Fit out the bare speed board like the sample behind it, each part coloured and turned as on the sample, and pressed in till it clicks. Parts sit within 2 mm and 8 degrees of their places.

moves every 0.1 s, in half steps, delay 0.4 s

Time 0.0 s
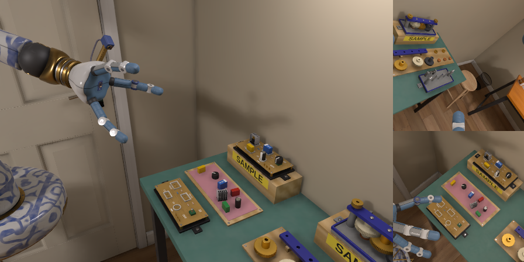C528 R472555391591522464466486407142t500418647i571541647m429541647e338514409

hold
B503500500
B512498500
B524497500
B533496500
B539495500
B539495500
B535495500
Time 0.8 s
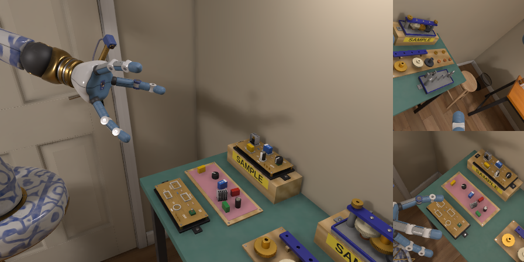C528 R475555391591521464466486407142t500418647i571541647m429541647e340514409

B527496500
B516498500
hold
hold
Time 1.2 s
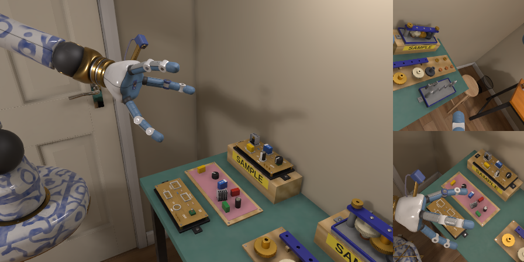C528 R492555392591522464466486407142t500418647i571541647m429541647e356514410

hold
hold
hold
hold
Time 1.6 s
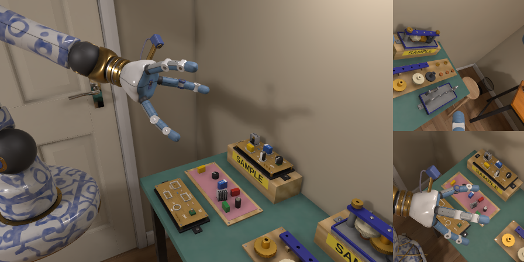C528 R497555392591522464466486407142t500418647i571541647m429541647e364514411

R506506506503498503500t500502500i498499500m502499500
R516516516507494505500t500508500i493496500m507496500
R527532531512488508500t500512500i490494500m510494500
R537546547516482514500t500511500i491495500m509495500
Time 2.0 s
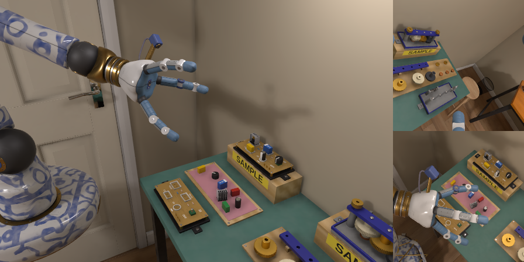C528 R497555392591522464466486407142t500418647i571541647m429541647e363514411

R545562565522476521500t500508500i491495500m509495500
R548574581527472525500t500506500i491495500m509495500
R545582588531472528500t500505500i491495500m509495500
R538584592531472528500t500505500i491495500m509495500
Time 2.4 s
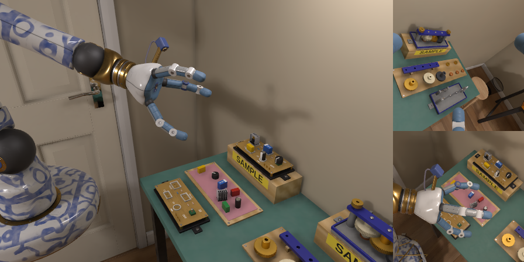C528 R501560397591528471473490404128t500428647i562536647m438536647e367513410

R529586593528474529500t500507500i497498500m503498500
R521586592527474531500t500508500i497498500m503498500
R512582591525476532500t500501500i495497500m505497500
R504578586523478531500t500497500i499500500m501500500
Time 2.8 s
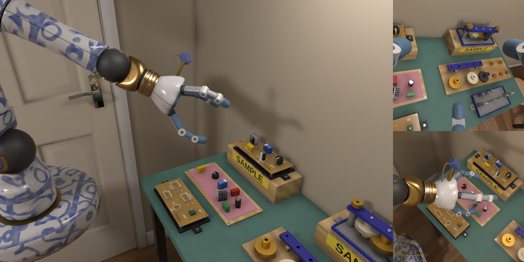C528 R511577415588548495491507401106t500437647i552530647m448530647e381511408

R497570575520480528500t500502500i499500500m501500500
R494558559515484524500i496497500m504497500
R494538540510490519500t500524497i472483493m528483493
R495524526507494511500t500501500i501500500m499500500
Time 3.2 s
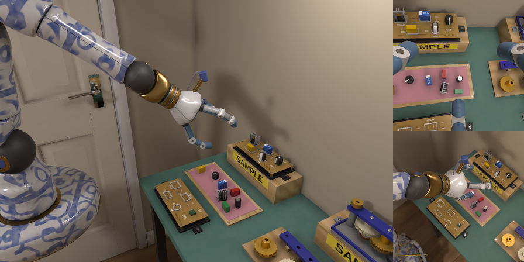C528 R515595435574564520505525403094t500442647i546527647m454527647e398512409

R498512512502496505500t500498500i507504500m493504500
Rt500491501i515509502m485509502
Rt500497500
hold
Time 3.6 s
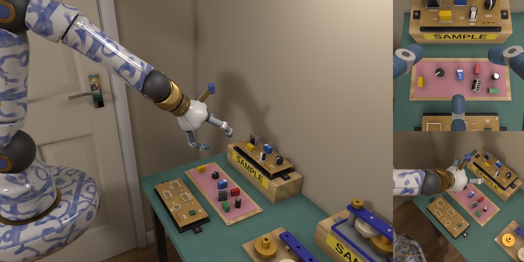C528 R514607446560572533509535407064t500455646i533518645m467518645e410514410

R500500500t500502500i498499500m502499500
R500506500499500502500t500508500i493496500m507496500
R502516501495500507500t500512500i490494500m510494500
R506528502493498514500t500512500i490494500m510494500
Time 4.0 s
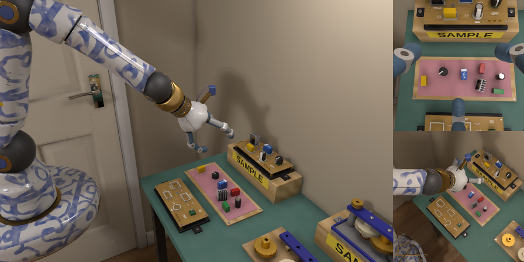C528 R513608447559573535510536407091t500447647i546526647m454526647e412515411

R510540501488498521500t500512500i489494500m511494500
R513554500481498529500t500513500i489494500m511494500
R515566501478498533500t500513500i489494500m511494500
R515572501477498534500t500512500i489494500m511494500
R513574500477498534500t500511496i487492495m513492495
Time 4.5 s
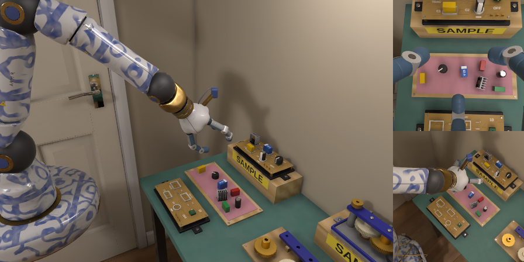C528 R514611448555577533509534406070t500458647i537521647m463521647e414516413

R513572500477496534500t500502499i498499499m502499499
R515568501477496534500t500503499i496498499m504498499
R515556501479498531500t500517493i480488489m521488489
R511544504482498526500t500499501i501501501m499501501
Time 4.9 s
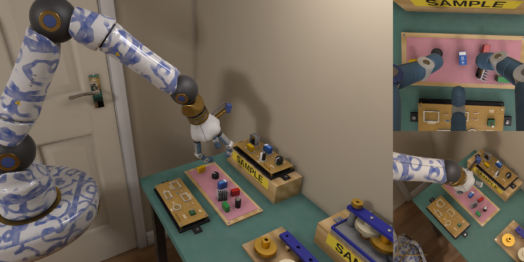C528 R516625448534591522504522402040t500473647i525514647m475514647e427523423

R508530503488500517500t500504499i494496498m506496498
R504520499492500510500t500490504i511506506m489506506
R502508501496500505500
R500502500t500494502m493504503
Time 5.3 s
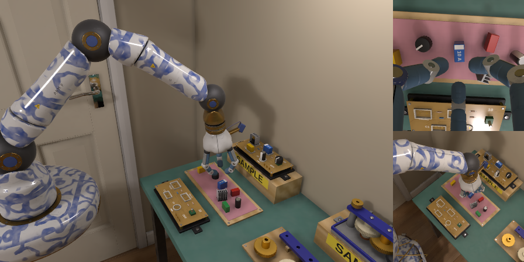C528 R518638447512599508503508400027t500479645i519511645m481511645e441537434

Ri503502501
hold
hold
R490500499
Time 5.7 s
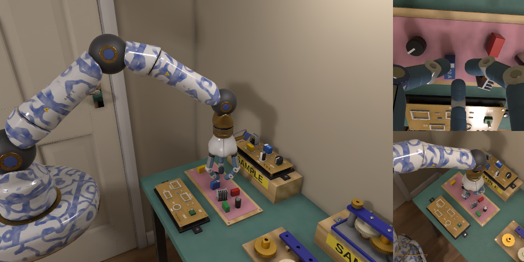C528 R519645447500600500503500400023t500479646i517509645m484509646e447545437

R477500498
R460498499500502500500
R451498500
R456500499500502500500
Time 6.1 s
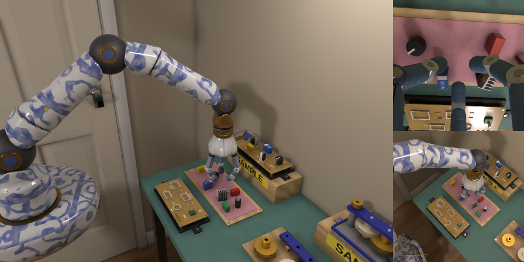C528 R519645447500600500502500400029t500477646i520511646m481511646e447545437

R466500499
R479500499
hold
hold
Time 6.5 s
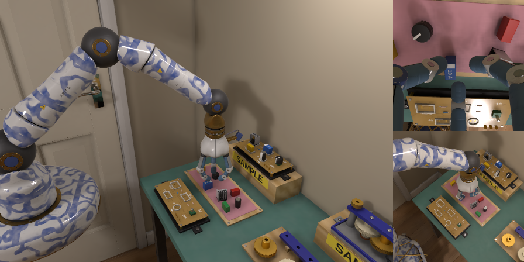C528 R512645447500600500502500400029t500477646i520511646m481511646e442540437

hold
R500506500
R500512500500498500500
R502524501
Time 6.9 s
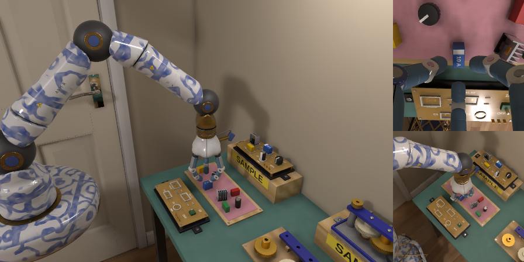C528 R507645447500600500501500400029t500477646i520511646m481511646e439537437

R501530498
R501528498
R500522500
hold
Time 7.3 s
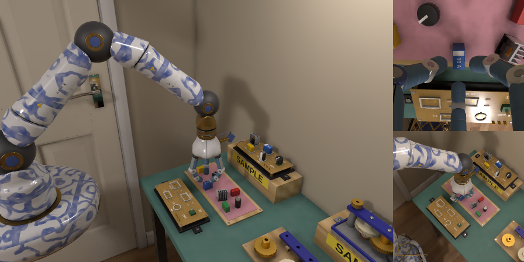C528 R507646447500600500502500400029t500477646i520511646m481511646e440538438

hold
hold
hold
Rt500504500i496498500m504498500
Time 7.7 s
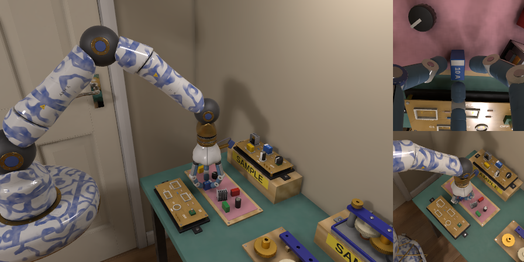C528 R507652447500600500502500400029t500477646i520511646m481511646e442540438

hold
R500500500t500504500i496498500m504498500
Rt500504500i496498500m504498500
Rt500504500i496498500m504498500
Rt500505500i496497500m504497500
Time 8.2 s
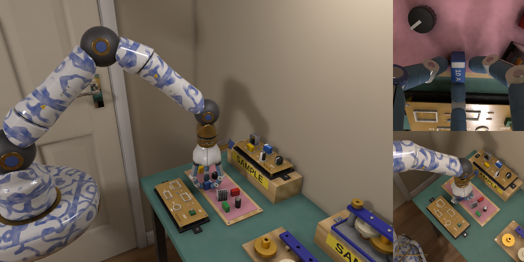C528 R507652447500600500502500400026t500479646i518510647m482510647e442541438

Rt500504498i495497497m506496497
Rt500513493i483490489m518490489
Rt500522487i473484480m528484479
Rt500524485i471483477m529483477
R497494497500494500500t500523486i472483478m528484478
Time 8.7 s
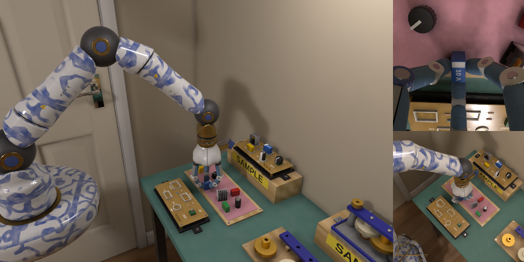C528 R507652447500600500502500400018t500483647i514509647m485509647e442541438

R494486494500482500500m527484479
R488472487500464500500
R478458477500442500500
R471458468501422503500
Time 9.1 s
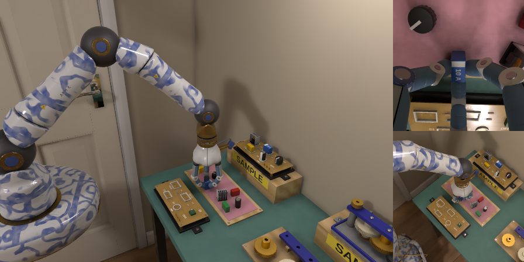C528 R507652447500600500502500400013t500485646i512508646m488507645e442541438

R468466465501410503500
R466482465500404500500
R464498464500404500500
R466510465499406502500
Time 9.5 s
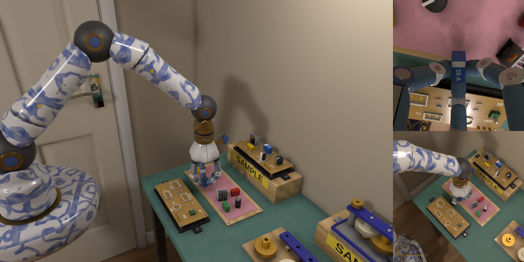C528 R504647444501600500528500404013t500485645i512508645m488507645e439535434

R471518467499414502500
R475518474500430500500
R483514481500452500500
R491508490499474502500
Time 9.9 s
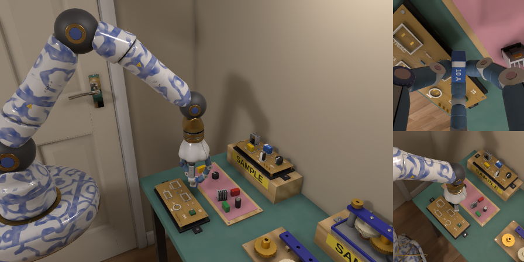C528 R497643437501600500583500444013t500485645i512508645m488507645e435528424

R497504497499490502500
hold
hold
R500502500501500496500
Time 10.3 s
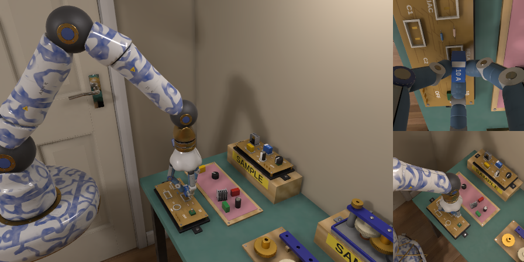C528 R492646431501600500600499492013t500485645i512508645m488507645e434527419

R499506502502498494500
R499508502502498494500
R500510500501498498500i473482478
R500512500
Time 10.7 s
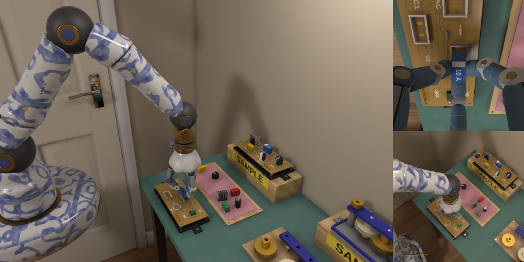C528 R491647431500600500600500497013t500485645i512508645m488507645e434527418

R500512500
R500514500
R500520500
R500524500i472483479m527484479
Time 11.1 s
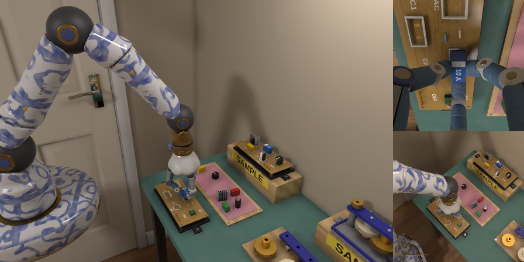C528 R491649431503600501600497498013t500485645i512508645m488507645e434527418

R500528500
R499526502
R499520504
R499512504
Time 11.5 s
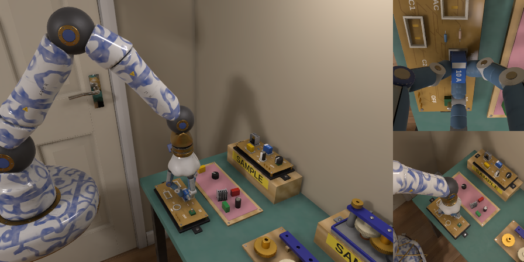C528 R491649431503600501600497498012t500486645i512508645m489507645e435527418

R499504504
R499504504
R499506504
hold
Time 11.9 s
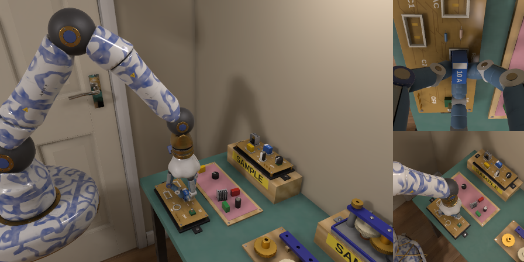C528 R492650430503600501600497498010t500486644i510510644m491506643e436528418

hold
Rt500511494i486490491m513492492
R499504504t500501500i499500500m501500500
R499502504t500499500i501500500m499500500
Rt500499500i501500500m499500500
R499500504t500498500i502500500m499500500
R499498502t500498500i502501500m499501500
R499490502t500497499i503501499m499501499
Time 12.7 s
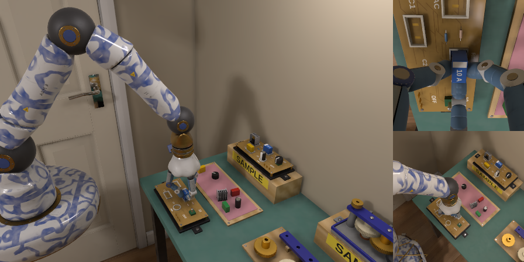C528 R491650431503600501600497498014t500485645i511511645m489507644e435527418

R500482500m499501499
R500474500t500499500i501500500
R500472500
R500482500t500499501i503500501m497501501
R500494500t500497501i504500501m496502502
